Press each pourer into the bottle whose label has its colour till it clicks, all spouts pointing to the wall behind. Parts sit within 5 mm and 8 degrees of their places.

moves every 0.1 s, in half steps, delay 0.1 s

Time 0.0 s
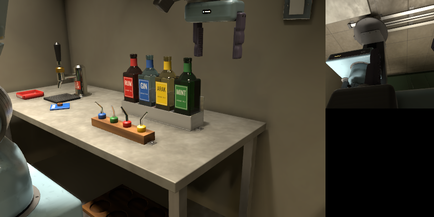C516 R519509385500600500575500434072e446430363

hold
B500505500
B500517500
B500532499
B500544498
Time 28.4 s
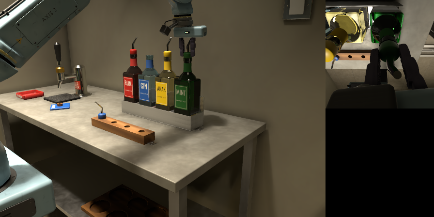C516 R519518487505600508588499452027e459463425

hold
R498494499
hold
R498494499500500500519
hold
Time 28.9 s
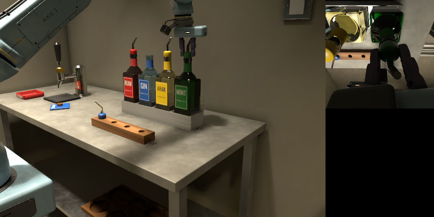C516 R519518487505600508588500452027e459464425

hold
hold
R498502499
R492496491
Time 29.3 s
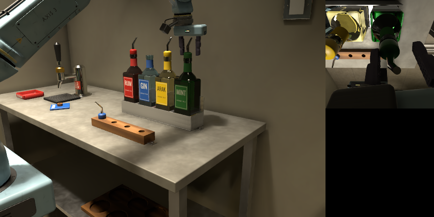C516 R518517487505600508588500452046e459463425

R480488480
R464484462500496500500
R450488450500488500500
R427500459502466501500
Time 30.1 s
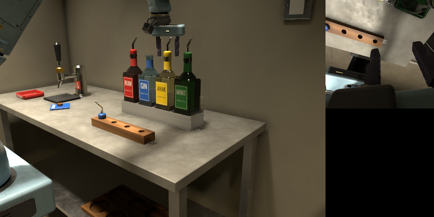C516 R496517476501600510600500491046e446445410

R433524501502420501500
R438524503502420501500
R439526504502420501500
R442530506502420501500
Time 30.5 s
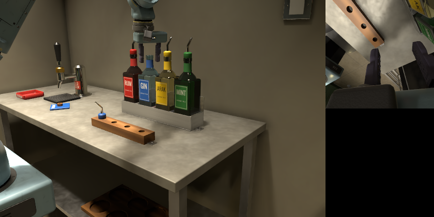C516 R482522476495599509587500549046e445443406

R444530508502420501500
R447532507502420501500
R450534510502420501500
R453536513499420502500e524520515
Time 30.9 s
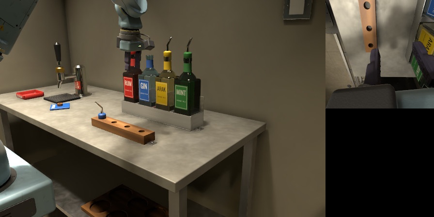C516 R469529477489599505543500590046e447444406

R453538515499422502500
R455540517500420503500
R456542518500422503500
R456550521499426502500
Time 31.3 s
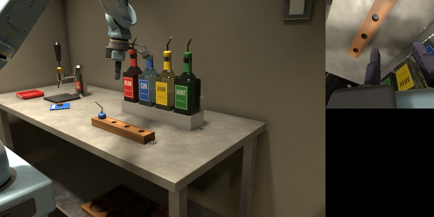C516 R459537480487599498483500598046e451449411

R456556521500436500500
R463558519502456501500
R474556512500476500500
R484546507500490500500
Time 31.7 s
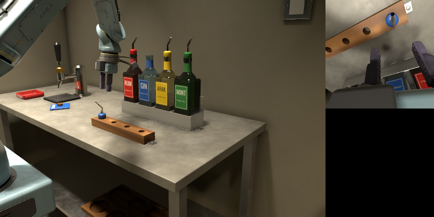C516 R450549484489599492440500580046e455456419

R490530502
R498516499
hold
hold
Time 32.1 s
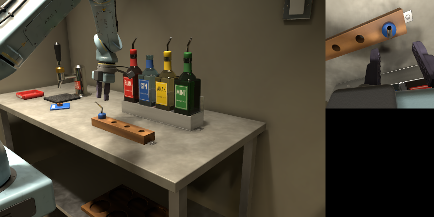C516 R448556485489599491436500577046e456459423

hold
hold
R497512497
R494528495
R492546494500502500500
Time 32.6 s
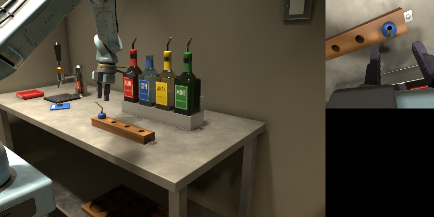C516 R447557485489599491436500577046e456459423

R492556494
R491552498
R493544502
R495530503
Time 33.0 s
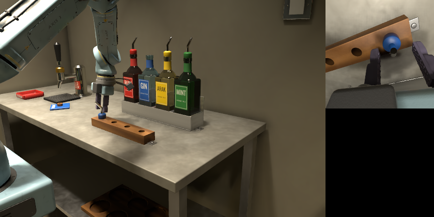C516 R446568484489599491437500578046e458464427

R497516503500500500474
hold
hold
R500500500
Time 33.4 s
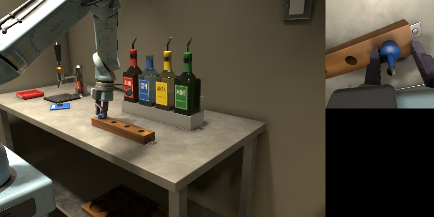C516 R445572484489599491437500578040e458467430

hold
hold
R500498500
R500486500500500500490
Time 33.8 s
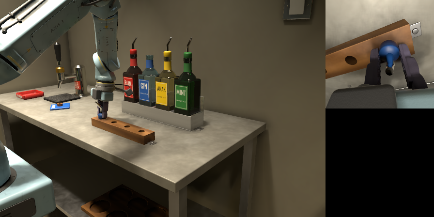C516 R445572484489599491437500578027e458467430

R500470500500502500500
R500450500500510500500
R498432499500522500500
R501422498500544500500
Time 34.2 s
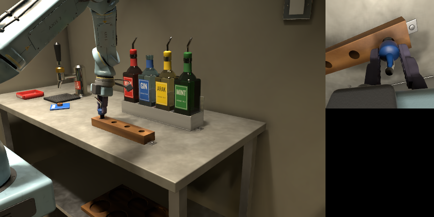C516 R445566484489599492439500580027e457463427

R503422500500566500500
R505432504499574502500
R506440505499576502500
R510444506500576500500
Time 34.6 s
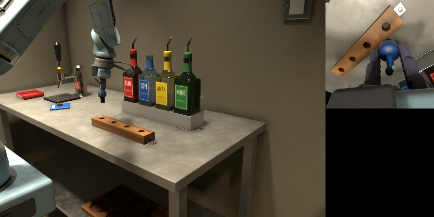C516 R445550485486599497479500598027e451453419

R510442506501576498500
R512444510500576500500
R517448514500574500500
R520450517500574500500
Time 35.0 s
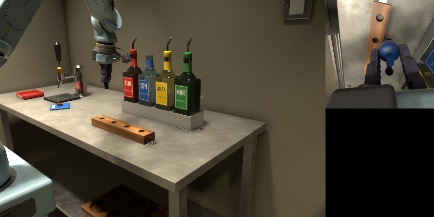C516 R448537486487599505536500593027e443446414

R521450518500576500500
R527452520500576500500
R530454523500576500500
R532458524500576500500
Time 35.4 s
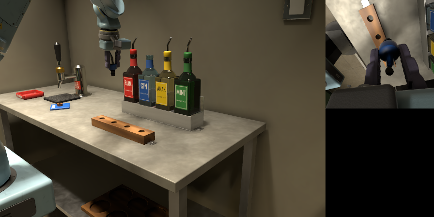C516 R453526490492599512581500558027e436442413

R535458527498576499500
R538460529498576499500
R540464531500574500500
R544468535500576500500
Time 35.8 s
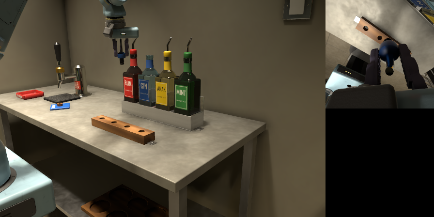C516 R460517496500599514600500504027e433442417

R547470537500576500500
R551474542500570500500
R555478544500556500500
R552484544500538500500
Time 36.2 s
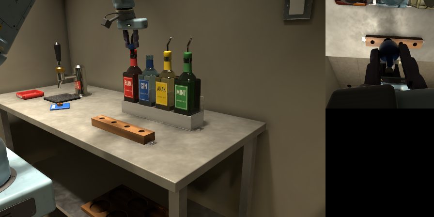C516 R471510504507599512587500451027e433447426

R543492539501522498500
R530498530
R520500520500502500500
R511500509
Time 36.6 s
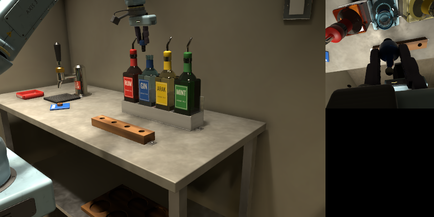C516 R480508513509599511575500434027e437457435

hold
hold
hold
R508502512
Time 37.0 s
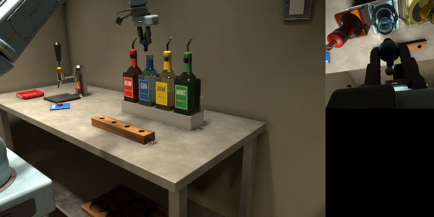C516 R481508514509599510575500434027e438459437

R515504520
R516512519
R511514512
R506516505
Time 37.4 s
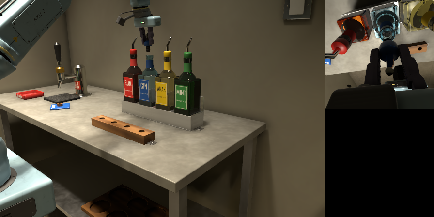C516 R484509517509599510575500434027e440464440

R502524501
R500526500
R500528500
R500532500
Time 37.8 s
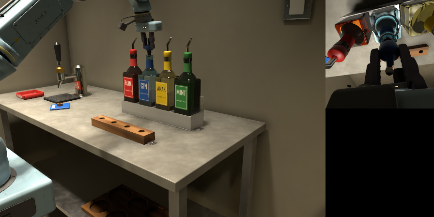C516 R484513517509599511575500434027e441465441

R500530500
R500528500
R500534500
R500538500
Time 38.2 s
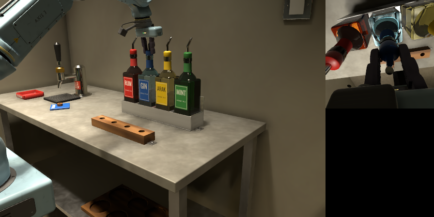C516 R485518518510599511575500434027e441464441

hold
R500526500
R498512499
R498502499
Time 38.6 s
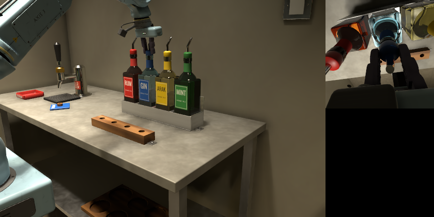C516 R485518517511599512576499435027e440464441

R500496500
R500494500
hold
R498494499
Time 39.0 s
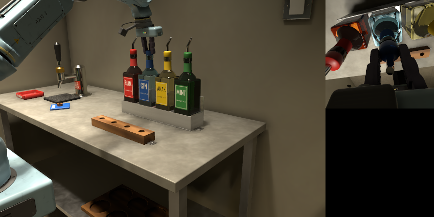C516 R485518518509599510575500434027e441465441

hold
R498494499500500500519
hold
hold
hold
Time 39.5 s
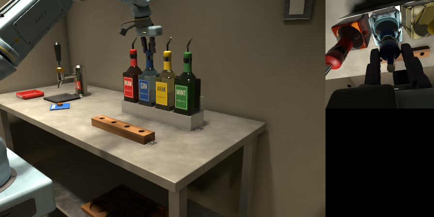C516 R484517518510599511575500434036e440464441

R498502499
R491498495
R482490487
R468484470
